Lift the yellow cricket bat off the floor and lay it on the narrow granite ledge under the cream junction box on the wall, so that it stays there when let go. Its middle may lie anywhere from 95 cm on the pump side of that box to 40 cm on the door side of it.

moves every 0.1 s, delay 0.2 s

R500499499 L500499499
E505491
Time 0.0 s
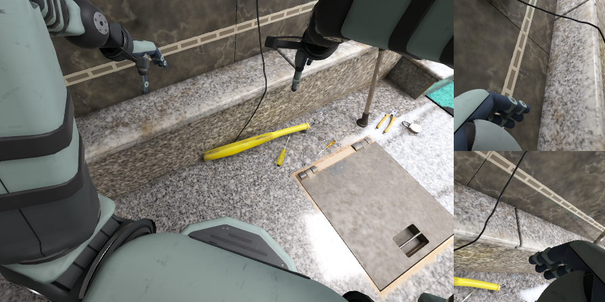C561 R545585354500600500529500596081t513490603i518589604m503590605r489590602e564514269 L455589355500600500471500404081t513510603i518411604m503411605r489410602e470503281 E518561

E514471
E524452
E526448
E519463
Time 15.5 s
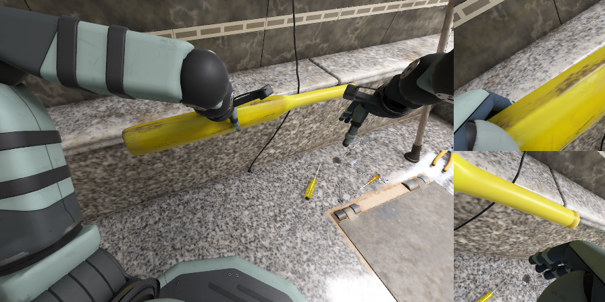C549 R572580340483599499534507594081t513490603i518589604m503590605r489590602e584517249 L501579350537592515533502406032t513482604i516438605m503438605r489437602e431519299 E524548

L450485518501501501500e458525494
L450487520
L450488521
L451488521501501500500
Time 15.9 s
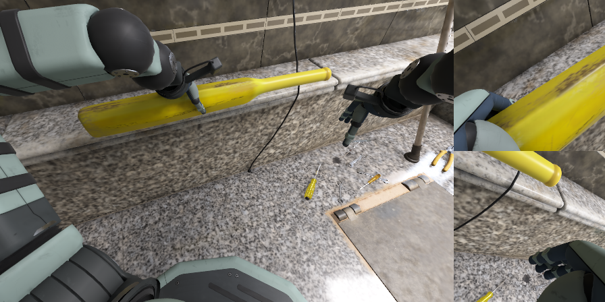C549 R572579340483599499534507594081t513490603i518589604m503590605r489590602e584517249 L480572357537592514532502405032t513482604i516438605m503438605r489437602e413529295 E524548

L457491526
L469495535500499500500
L482501540
L493508539500497501500e514501518
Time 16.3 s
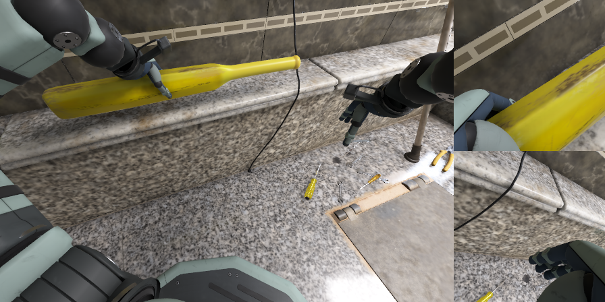C549 R572579340483599499534507594081t513490603i518589604m503590605r489590602e584517249 L461568367538591514531502405032t512482604i516438605m503438605r489437602e405536294 E524548

L500514531500497500500
L503518519
L501518508
L501516502
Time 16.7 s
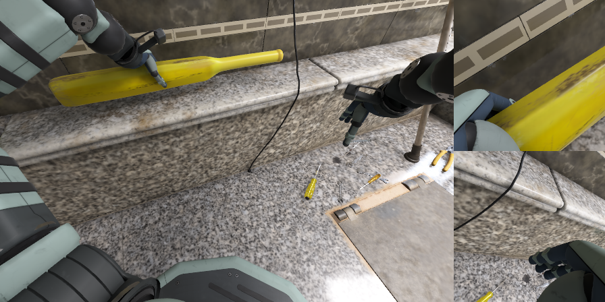C549 R572580340483599499534507594081t513490603i518589604m503590605r489590602e584517249 L457573382537592514534501406032t512482604i516438605m503438605r489437602e409537300 E524548

L501513501
L501511500
L500507499
hold
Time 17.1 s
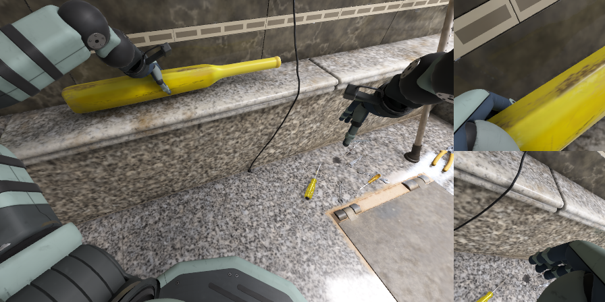C549 R572579340483599499534507594081t513490603i518589604m503590605r489590602e584517249 L458580384537592515534501406032t512482604i516438605m503438605r489437602e408540302 E524548

L500499499
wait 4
L500497499
hold
hold
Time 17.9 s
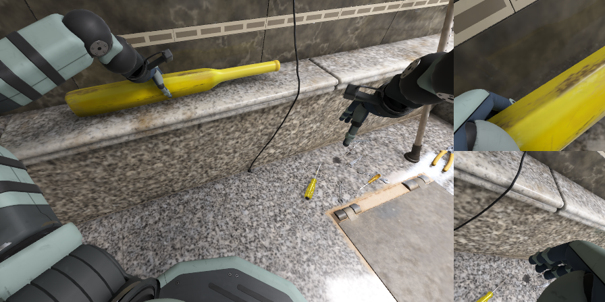C549 R572579340483599499534507594081t513490603i518589604m503590605r489590602e584517249 L458582384537592515534501406032t512482604i516438605m503438605r489437602e408541301 E524548

hold
Lt500482495i501512498m500506498r500502500
L501499499t501500500i500501500m500501500r500501500
Lt500501500i500499500m500499500r500499500
L500498499
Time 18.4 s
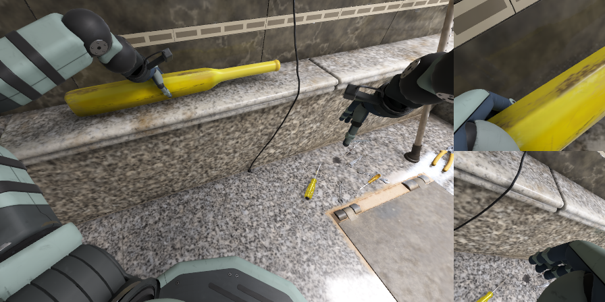C549 R572579340483599499534507594081t513490603i518589604m503590605r489590602e584517249 L458582384537592515534501406033t512483604i517437605m503437605r489437602e408541301 E524548

Lt500499500i500499500m500499500r500498500
Lt500499500i500499500m500499500r500498500
Lt500503500i500495500m500495500r500495500
Lt500509500i500491500m500492500r500492500
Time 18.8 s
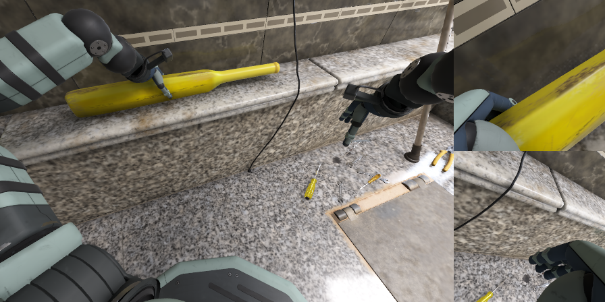C549 R572579340483599499534507594081t513490603i518589604m503590605r489590602e584517249 L458582384537592515534501406037t512485605i516435605m503436605r489435602e408541301 E524548

Lt500513499i501489500m500490500r500489500
Lt501516499i501489500m500489500r500489500
Lt500509500r500492500
Lt500503500i500497500m501496500r500496500
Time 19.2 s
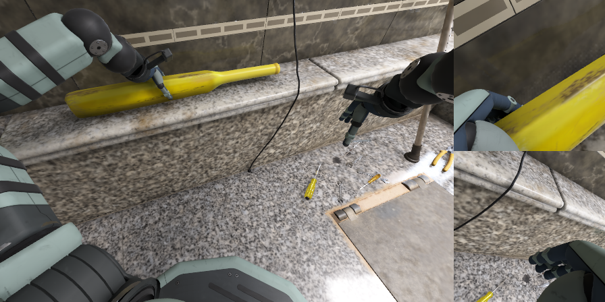C549 R572579340483599499534507594081t513490603i518589604m503590605r489590602e584517249 L458581384537592515534502406060t512497604i517424605m503426606r489425602e408541301 E524548

L499496499t500500501i500498500m501498500r500498500
L497491498t500499500i500499500
L494482496t500503500i500496500m500496500r500496500
L490474495t500504500i500496500m500495500r500495500
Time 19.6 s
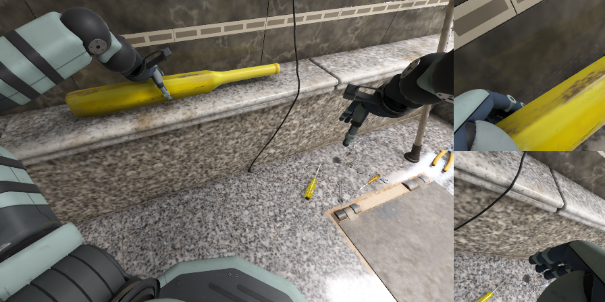C549 R572579340483599499534507594081t513490603i518589604m503590605r489590602e584517249 L457580384537592515534501406068t512501605i517420605m504421606r489420602e407540301 E524548

L488467494i500497500r500496500
L488463492t500505500i500496500m500494500r500495500
L491460490t500503500i500498500m500497500r500497500
L496459487t500505499i500496499m500495500r500495500
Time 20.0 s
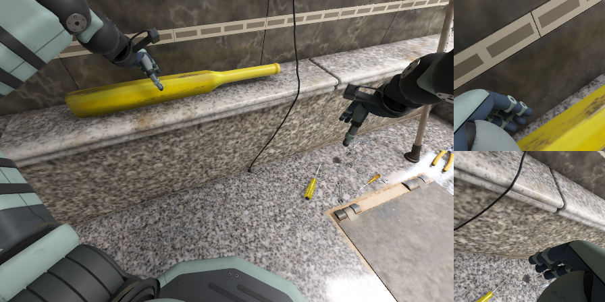C549 R572579340483599499534507594081t513490603i518589604m503590605r489590602e584517249 L452567381537592515534501406078t512506605i517415605m504416606r489415602e408536298 E524548

L501463485i500497499
L504468486
L504476489
L503484492
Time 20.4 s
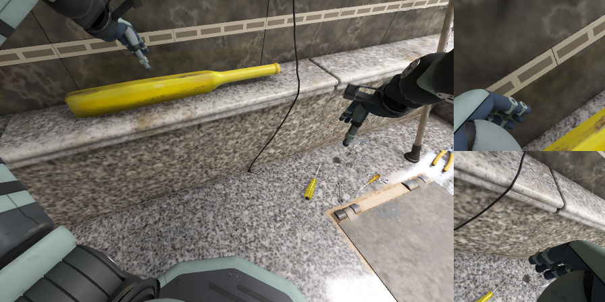C549 R572579340483599499534507594081t513490603i518589604m503590605r489590602e584517249 L452552376537592515534502406081t512510603i517412605m504411606r489410602e411529294 E524548

L502490495
Le503494497
hold
hold
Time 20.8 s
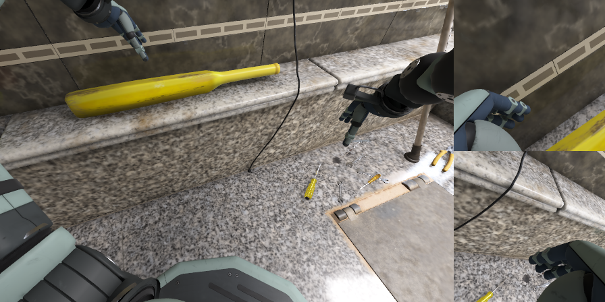C549 R572580340483599499534507594081t513490603i518589604m503590605r489590602e584517249 L452547374537592515534501406081t512510603i517412605m504411606r489410602e413526292 E524548

hold
hold
hold
hold
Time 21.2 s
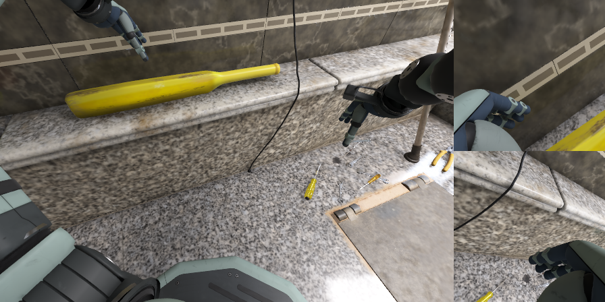C549 R572580340483599499534507594081t513490603i518589604m503590605r489590602e584517249 L453547374537592515534501406081t512510603i517412605m504411606r489410602e413525292 E524548

hold
hold
hold
hold
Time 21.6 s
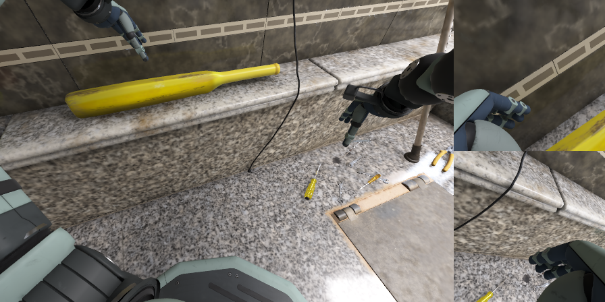C549 R572580340483599499534507594081t513490603i518589604m503590605r489590602e584517249 L453547374537592515534501406081t512510603i517412605m504411606r489410602e413525292 E524548

done
